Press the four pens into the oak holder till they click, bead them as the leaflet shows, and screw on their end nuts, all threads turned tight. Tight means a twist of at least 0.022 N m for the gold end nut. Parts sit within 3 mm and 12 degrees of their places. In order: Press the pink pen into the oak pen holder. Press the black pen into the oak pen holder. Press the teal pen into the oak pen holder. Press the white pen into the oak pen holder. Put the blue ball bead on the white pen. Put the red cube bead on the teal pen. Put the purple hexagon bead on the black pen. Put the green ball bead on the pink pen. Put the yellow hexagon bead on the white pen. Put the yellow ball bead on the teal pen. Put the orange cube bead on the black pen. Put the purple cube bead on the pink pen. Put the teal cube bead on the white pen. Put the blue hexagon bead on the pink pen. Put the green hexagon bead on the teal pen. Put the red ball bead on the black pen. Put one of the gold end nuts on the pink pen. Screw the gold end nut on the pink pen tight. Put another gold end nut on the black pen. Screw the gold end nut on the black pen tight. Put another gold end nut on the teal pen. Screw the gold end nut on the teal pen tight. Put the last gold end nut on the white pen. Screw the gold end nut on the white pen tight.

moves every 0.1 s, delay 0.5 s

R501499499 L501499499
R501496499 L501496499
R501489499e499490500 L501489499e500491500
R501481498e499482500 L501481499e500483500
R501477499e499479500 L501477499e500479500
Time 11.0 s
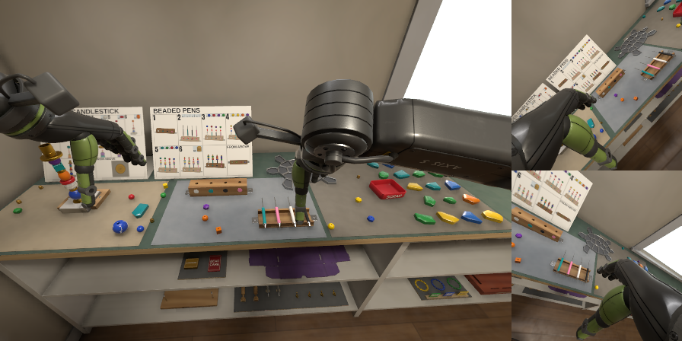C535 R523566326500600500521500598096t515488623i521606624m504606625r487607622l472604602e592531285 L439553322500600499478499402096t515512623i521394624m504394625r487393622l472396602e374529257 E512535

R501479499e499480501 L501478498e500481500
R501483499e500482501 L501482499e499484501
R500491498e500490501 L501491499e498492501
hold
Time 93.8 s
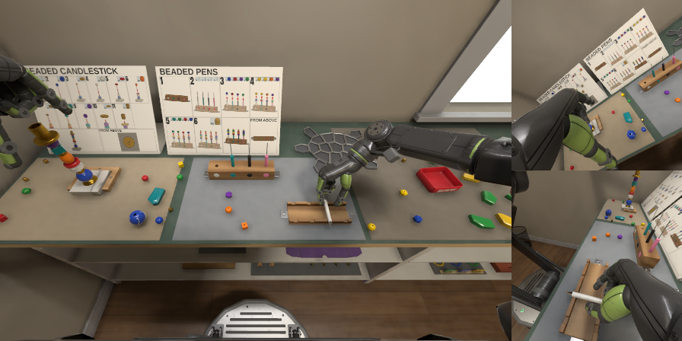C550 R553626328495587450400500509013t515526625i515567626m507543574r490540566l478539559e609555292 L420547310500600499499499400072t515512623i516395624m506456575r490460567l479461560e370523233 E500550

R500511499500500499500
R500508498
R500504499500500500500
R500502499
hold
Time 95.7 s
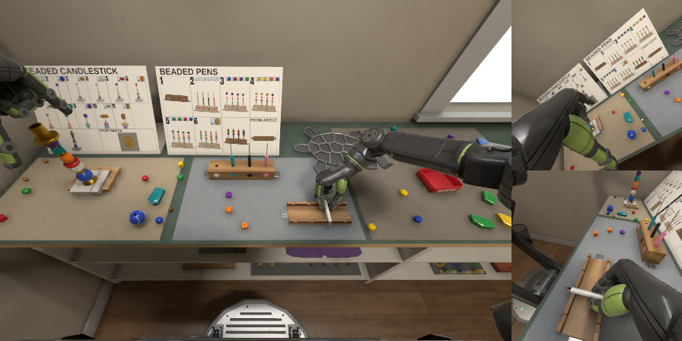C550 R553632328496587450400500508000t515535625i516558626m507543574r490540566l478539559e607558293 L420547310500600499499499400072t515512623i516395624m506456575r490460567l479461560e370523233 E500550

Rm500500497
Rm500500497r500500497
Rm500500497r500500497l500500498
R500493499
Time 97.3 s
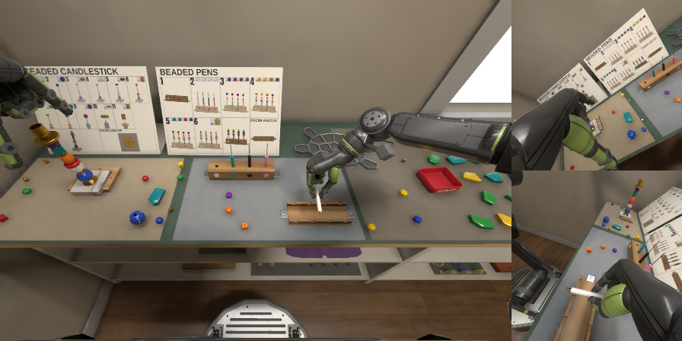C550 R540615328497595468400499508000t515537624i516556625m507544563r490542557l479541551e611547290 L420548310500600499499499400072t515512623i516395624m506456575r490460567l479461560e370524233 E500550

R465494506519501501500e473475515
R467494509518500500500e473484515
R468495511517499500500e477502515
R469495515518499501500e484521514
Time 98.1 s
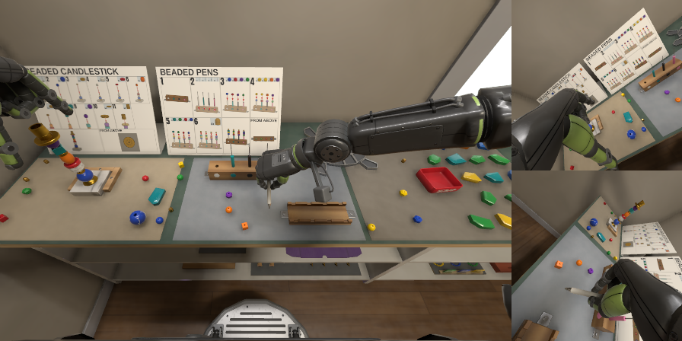C550 R507611332497597523400496507000t515537624i516556625m507545563r490543556l478542550e597531300 L421548310500600499499499400072t515512623i516395624m506456575r490460567l479461560e370523234 E500550

R470496523520500500500
R471497523520500500500
R472497523519500500500
R473497522518500500500e473522505
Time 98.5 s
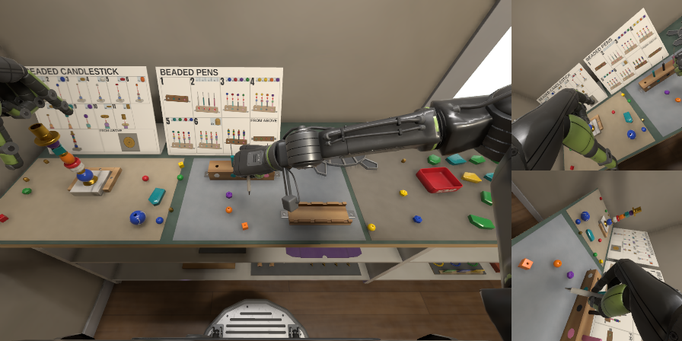C550 R493609341496588548400493504000t515537624i516556625m507545563r490543556l478542550e589541306 L421548310500600499499499400072t515512623i516395624m506456575r490460567l479461560e370523233 E500550

R475500521518500500500e474522503
R481503516514500500500e478521501
R492506508e487513500
R500506502
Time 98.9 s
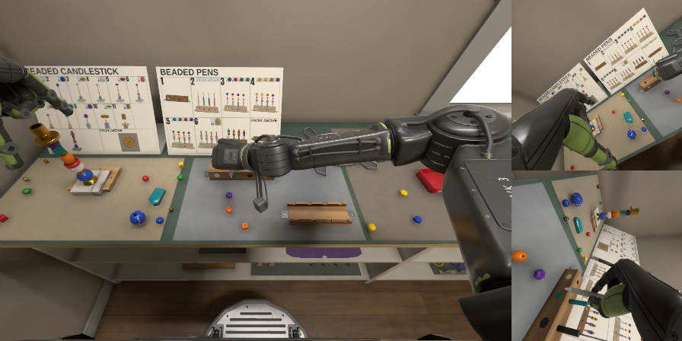C550 R479607352496571571400492503000t515537624i516556625m507545563r490543556l478542550e578553311 L421548310500600499499499400072t515512623i516395624m506456575r490460567l479461560e370523233 E500550

R502503499501500500500
R502500499
hold
hold
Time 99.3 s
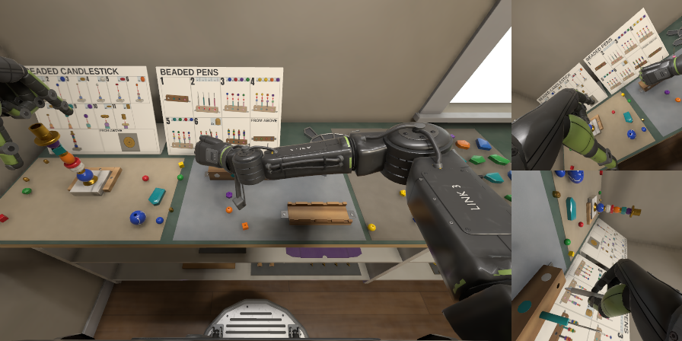C550 R468606362496552585400492501000t515537624i516556625m507545563r490543556l478542550e567562312 L421548310500600499499499400072t515512623i516395624m506456575r490460567l479461560e370523233 E500550

R501501499
R501504499
R502507498
R502509498
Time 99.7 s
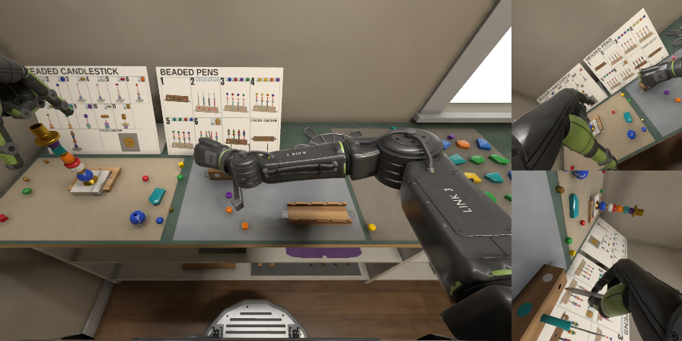C550 R468608362496550586400492501000t515537624i516556625m507545563r490543556l478542550e566564312 L421548310500600499499499400072t515512623i516395624m506456575r490460567l479461560e370523233 E500550

R502511499
R501512499
R501511499t505530486
R501509499
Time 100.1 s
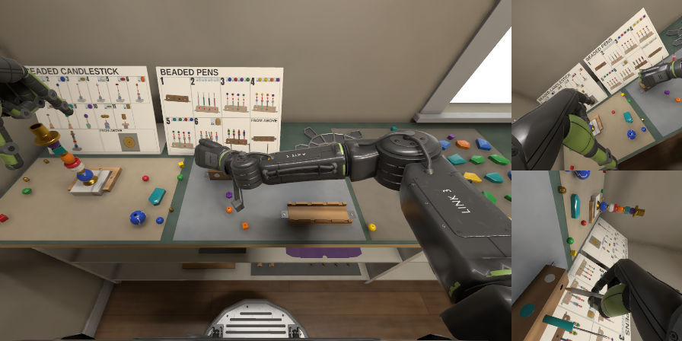C550 R468610362497550586400492501000t515537624i516556625m507545563r490543556l478542550e566565312 L421548310500600499499499400072t515512623i516395624m506456575r490460567l479461560e370523233 E500550

R501506500
R501503500
hold
hold
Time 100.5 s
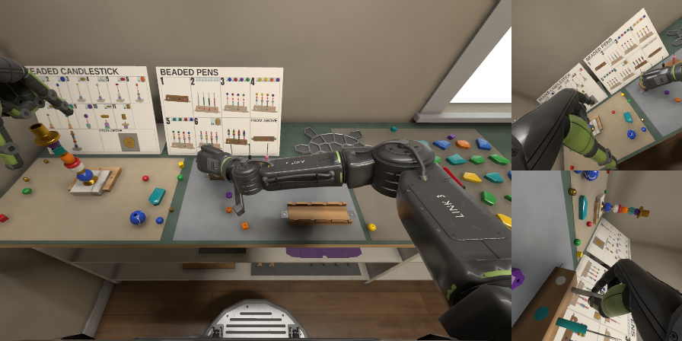C550 R468615362497550586400492501000t515537624i516556625m507545563r490543556l478542550e566569311 L421548310500600499499499400072t515512623i516395624m506456575r490460567l479461560e370523233 E500550

hold
R501500498
R501502498
R501504499
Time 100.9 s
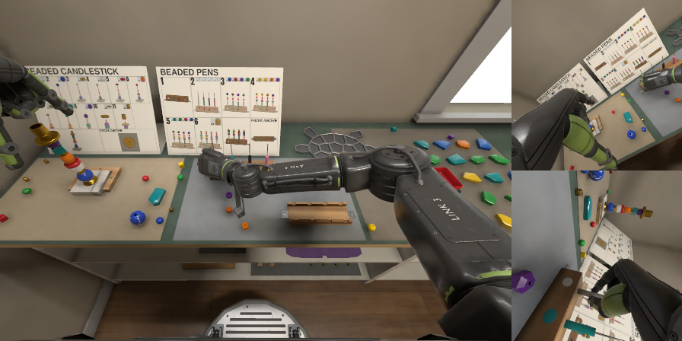C550 R468618362497550586400492501000t515537624i516556625m507545563r490543556l478542550e566572310 L421548310500600499499499400072t515512623i516395624m506456575r490460567l479461560e370523233 E500550

R501504499
R501504499
R500505499
R501506498
R501508498
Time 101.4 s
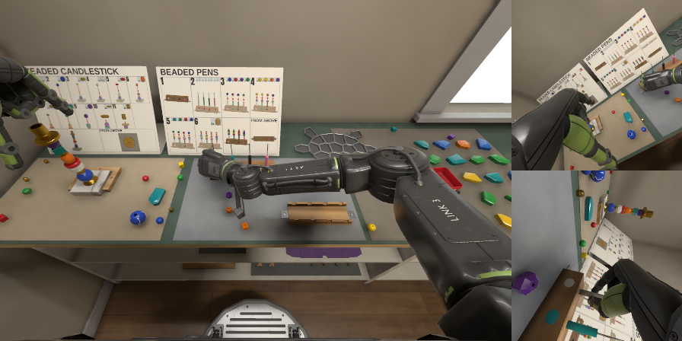C550 R468619362497550586400492501000t515537624i516556625m507545563r490543556l478542550e566572310 L421548310500600499499499400072t515512623i516395624m506456575r490460567l479461560e370523233 E500550

R502510499
R502512499e498504499
R501513498t508529486e497504499
Rt506530486
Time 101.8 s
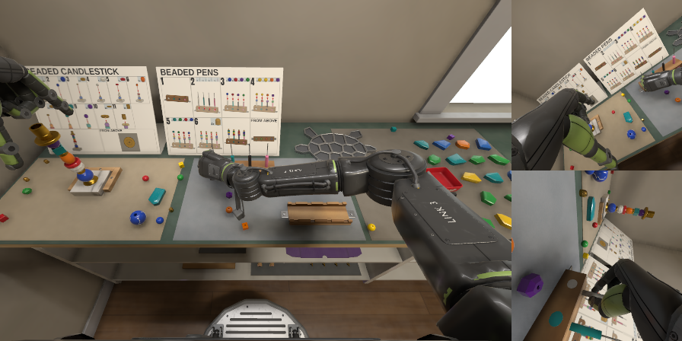C550 R468620362496550587400492501000t514538624i516556626m507545563r490543556l478542550e566574310 L421548310500600499499499400072t515512623i516395624m506456575r490460567l479461560e370523234 E500550

hold
hold
hold
R501511499t507524490i505475488
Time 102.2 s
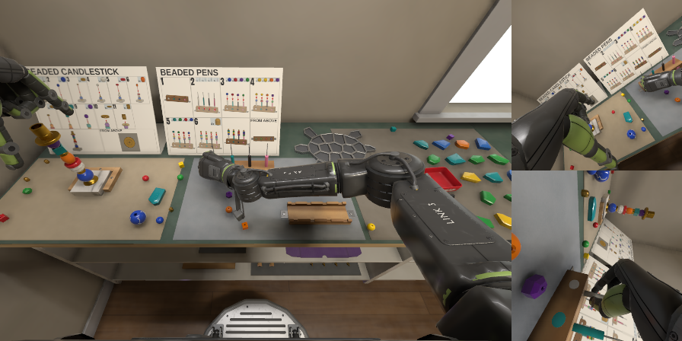C550 R467621363496549587400491501000t512538624i516556625m507545563r490543556l478542550e565575310 L421548311500600499499499400072t515512623i516395624m506456575r490460567l479461560e370523234 E500550

Rt503509497i502490497
R501512499t501499500i500501500
Rt501497500i499503500
R501505500t503496500i500505499
Rt505491500i499510499m500500503r500499502l500500503
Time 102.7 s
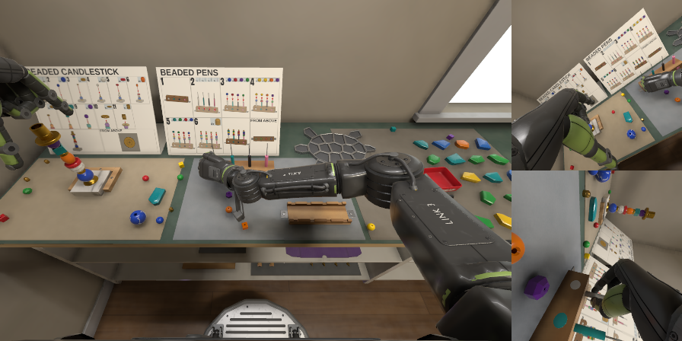C550 R467622363496549587400491501000t510538624i516556626m507545563r490543556l478542550e565576310 L421548311500600499499499400072t515512623i516395624m506456575r490460567l479461560e370524234 E500550

R501500499t506492501i499511500m500499507r500498506l500499503
Rt504495501i499510501m500497506r500498504l501498506
R501499499t503498501i499504501m499499506r500498507l500499503
Rt504499500i500499500m499501503l501498503
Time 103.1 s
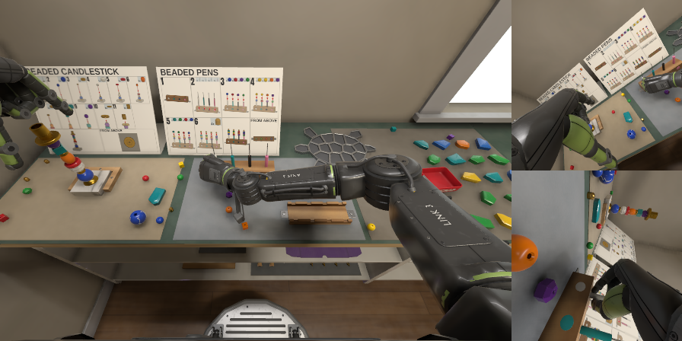C550 R468624362496550587400492501001t508535624i516557626m507545563r490543556l478542550e565577309 L421548311500600499499499400072t515512623i516395624m506456575r490460567l479461560e370524234 E500550

Ri500497500m499501504r500499505l501499503
Rt505499501m500500502r500500502l501499503 L500500500500501500500
Rt505498501m500500502 L495504503500503499500
Rt506498501i500498500m500500502l500500501 L490510507500505498500e494521503
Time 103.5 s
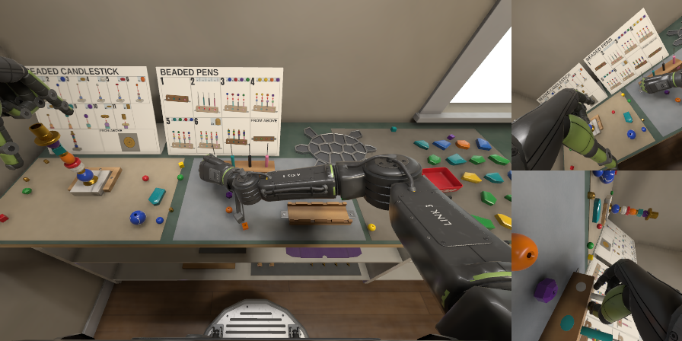C550 R468624362496550587400492501013t512528624i515568625m507544568r490541560l478541554e565576309 L421548310500600499499499400072t515512623i516395624m506456575r490460567l479461560e370523233 E500550

Rl500500501 L486518512499508498500e493527505
Rt506498501i500499500 L485525516499511498500e492537509
Rt507498501 L486533519500514498500e493545513
L491540522500517499500e496549516
